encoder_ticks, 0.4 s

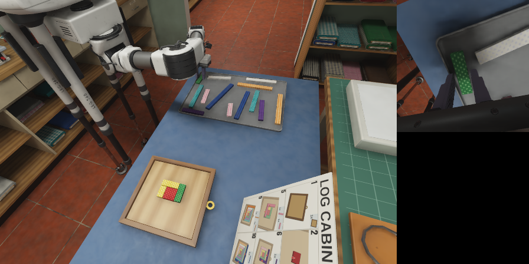R joints 7 102 -96 130 -84 79 24, 439 307 27, 0 -1 -100, 99 13 0, 28. Torso joints 591. Base. Camera 958 -429 638, -40 50 -77, 84 54 -9
2132,3203,959,3529,1089,2942,2321,28,591,0,0,2048

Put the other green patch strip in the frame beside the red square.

2131,3201,953,3530,1081,2938,2323,0,591,0,0,2048
